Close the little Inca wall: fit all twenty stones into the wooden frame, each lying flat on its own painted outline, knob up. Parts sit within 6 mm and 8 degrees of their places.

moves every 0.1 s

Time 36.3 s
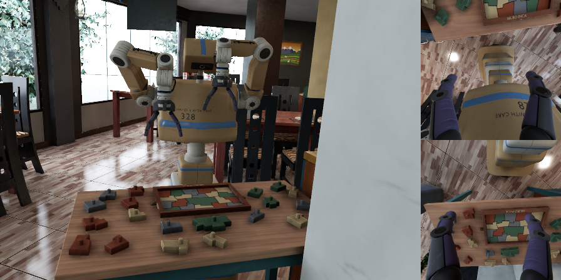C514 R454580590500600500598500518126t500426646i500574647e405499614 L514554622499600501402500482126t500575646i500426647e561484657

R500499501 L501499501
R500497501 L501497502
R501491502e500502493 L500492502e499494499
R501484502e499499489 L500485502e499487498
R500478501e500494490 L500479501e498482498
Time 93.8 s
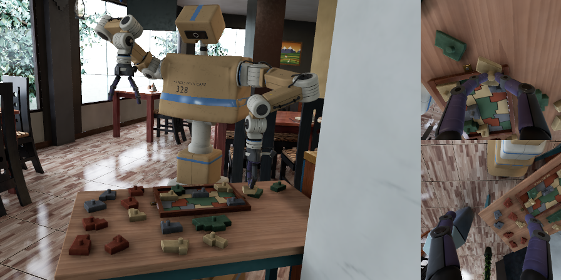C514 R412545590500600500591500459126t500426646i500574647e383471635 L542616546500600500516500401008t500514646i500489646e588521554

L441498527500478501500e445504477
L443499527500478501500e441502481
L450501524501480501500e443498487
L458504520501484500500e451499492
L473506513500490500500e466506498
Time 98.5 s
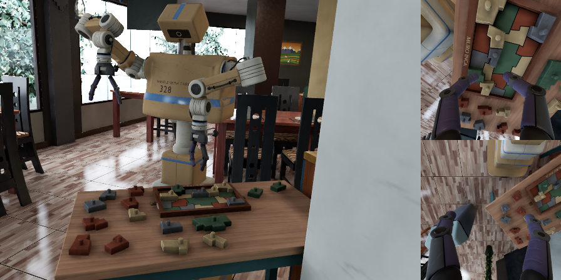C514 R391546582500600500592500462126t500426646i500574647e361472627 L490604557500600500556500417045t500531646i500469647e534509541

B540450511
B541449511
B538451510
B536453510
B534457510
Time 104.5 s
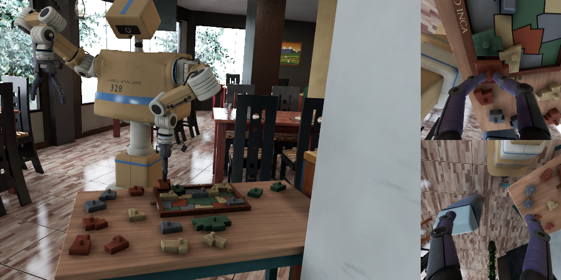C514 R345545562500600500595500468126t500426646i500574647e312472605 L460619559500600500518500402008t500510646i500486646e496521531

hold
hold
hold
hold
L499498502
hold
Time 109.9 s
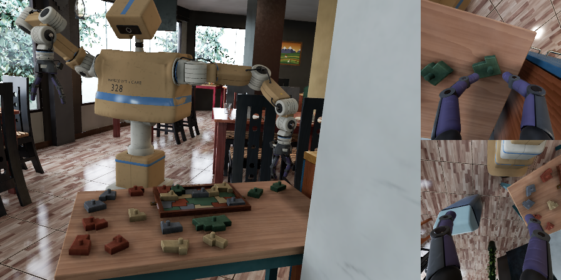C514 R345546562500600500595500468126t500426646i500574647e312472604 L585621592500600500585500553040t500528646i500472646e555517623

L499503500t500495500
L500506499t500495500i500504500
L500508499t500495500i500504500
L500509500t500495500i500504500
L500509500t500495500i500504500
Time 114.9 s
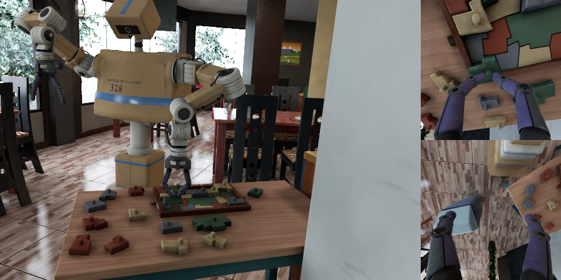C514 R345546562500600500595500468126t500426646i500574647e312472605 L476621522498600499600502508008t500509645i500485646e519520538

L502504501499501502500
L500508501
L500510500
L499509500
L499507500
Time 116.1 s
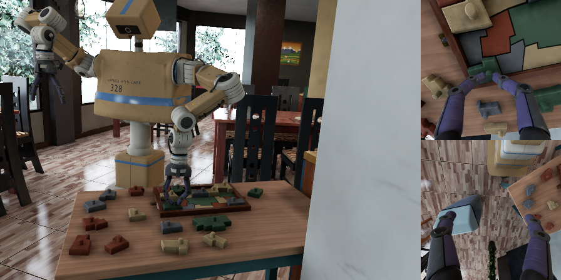C514 R345546562500600500595500468126t500426646i500574647e312472605 L476627521496600499600504507009t500510645i500484646e518524539

L500488502t500503500i500497500
L503482504500499500500t500505500i500495500
L508478506500498500500t500520500i500483500
L519483513500496500500i500487500
L532492522500493499500i500491500
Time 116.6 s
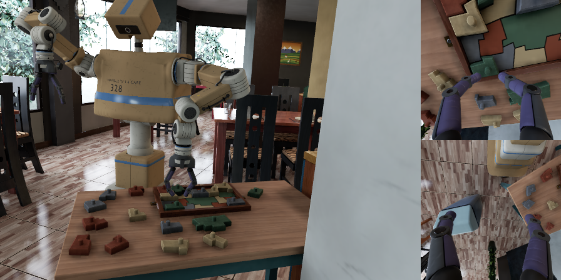C514 R345546562500600500595500468126t500426646i500574647e312472605 L479619523496600498600504509031t500522646i500474647e525520542

L543498529501491499500i500498500
L550499534501489499500
L551499534501489499500
L551499535501489499500
L550499535500489499500
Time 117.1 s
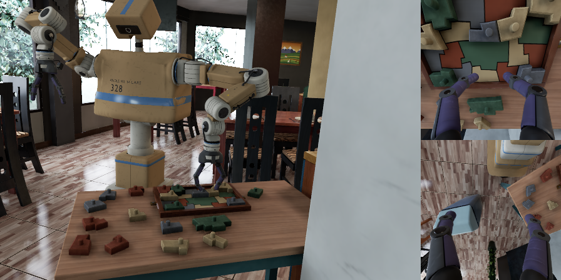C514 R345545562500600500595500468126t500426646i500574647e312472605 L508619541498600499595502530045t500531646i500469647e547519565

L551499535500488499500
L551499534501488500500e518499560
L552499535501489500500
L552499536501489499500
L552499535501489498500
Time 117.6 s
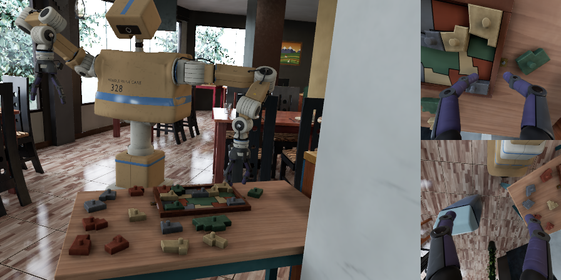C514 R345546562500600500595500468126t500426646i500574647e312472605 L537619559499600499587501550045t500531646i500469647e558517598

L545499530500490499500
L537501526500491499500e499497529
L524503517500495499500e499501514
L512505509501497499500e500502504
L504503504
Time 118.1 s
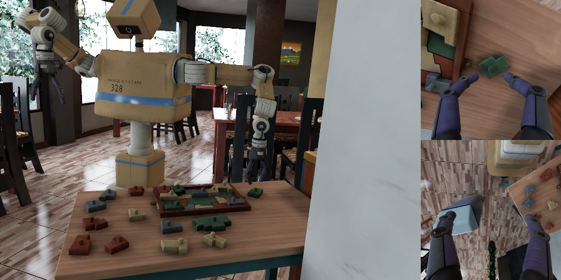C514 R345546562500600500595500468126t500426646i500574647e312472604 L554621570500600500580500561045t500531646i500469647e558516611

hold
L500499501
hold
Lt500496500i500505500
L499500501
L499503500t500496500i500505500
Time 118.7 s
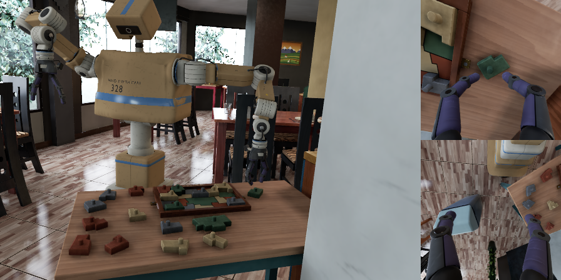C514 R345546562500600500595500468126t500426646i500574647e312472605 L555621570500600500579500561042t500529646i500471647e558517611

L499506500t500496500i500505500
L499508499t500496500i500505500
L499509500t500496500i500505500
L500510500499500500500t500496500i500505500
L500508501t500496500i500505500
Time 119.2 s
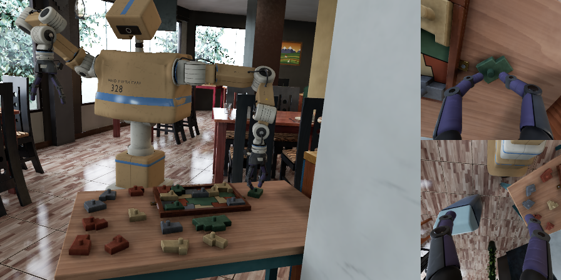C514 R345546562500600500595500468126t500426646i500574647e312472605 L554626569500600500579500561028t500523646i500478647e558518608

L499505501t500496500i500505500
L499503501t500496500i500505500
L499502501t500496500i500505500
Lt500496500i500505500
Lt500496500i500505500
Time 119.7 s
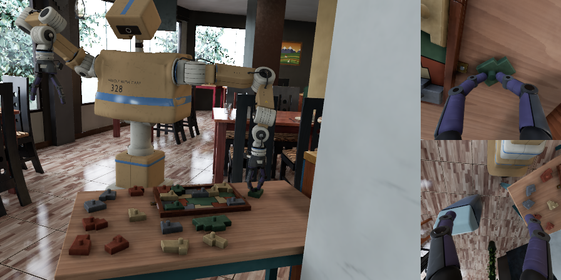C514 R345546562500600500595500468126t500426646i500574647e312472605 L554629569500600500579500561016t500517646i500485646e558519606

Lt500501500i500505500
Lt500501500i500505500
Lt500499500i500501500
Lt500492498i500506497
L500499502t500487496i500513494
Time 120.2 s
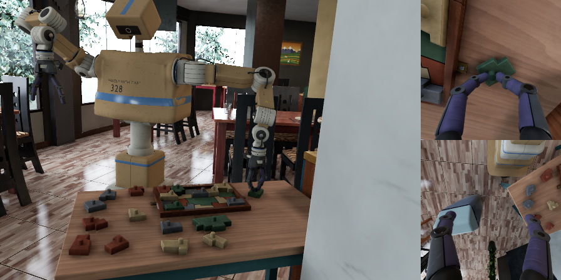C514 R345546562500600500595500468126t500426646i500574647e312472604 L554629569500600500579500561011t500517646i500489646e558519606

L500498501t500486494i500518491
L499495501t500488495
L498489501t500488495i500519491
L496479501500503500500t500492497i500513495
L492472500500507500500t500495498i500508497e500492510
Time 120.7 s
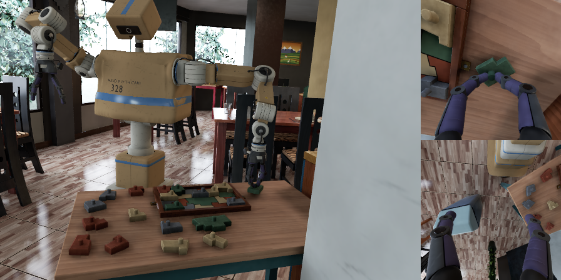C514 R345546562500600500595500468126t500426646i500574647e312472605 L553623569500600500581500558009t500514646i500489646e558517609

L480473497500517500500t500494498i500510496e500495503
L467478494500528500500t500492497i500512495
L455487491500537500500t500490496i500514494
L448495490500543500500t500489496i500516493
L450501490500542500500t500488495i500518492
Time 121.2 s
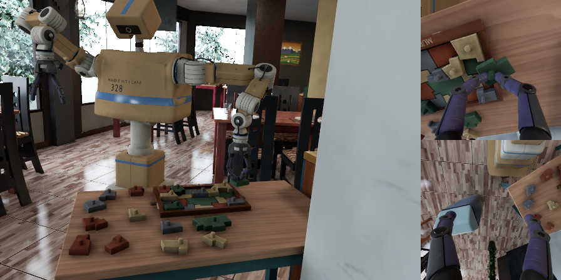C514 R345546562500600500595500468126t500426646i500574647e312472604 L532616565500600500600500499008t500514646i500489646e558515602

L460505493500534500500t500488495i500519491
L473507496500523500500
L487507499500511500500i500518491
L495504501
hold
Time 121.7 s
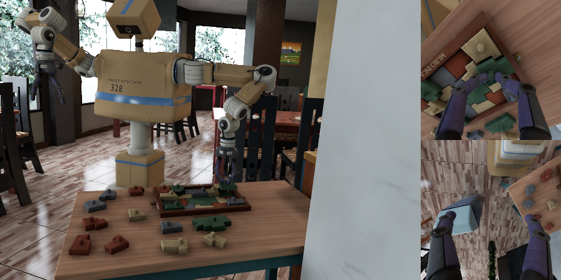C514 R345546562500600500595500468126t500426646i500574647e312472604 L522620563500600500595500470008t500514646i500490646e556517588

hold
hold
L499499499500501501500
L498500499
L497502499
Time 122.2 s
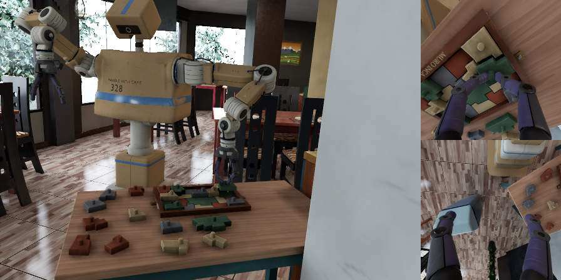C514 R345546562500600500595500468126t500426646i500574647e312472604 L521621563499600500595501469008t500514646i500490646e556517588

L498504500
L499508501500501500500
L499510501
L499509501
L500507502
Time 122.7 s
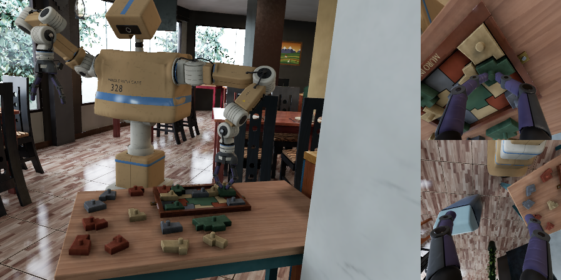C514 R345546562500600500595500468126t500426646i500574647e312472604 L521626563499600500595501468008t500514646i500490646e555518583

L500504502
L500501502
hold
L500499501
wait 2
Lt500494497i500509496
L499498501t500499500i500501500
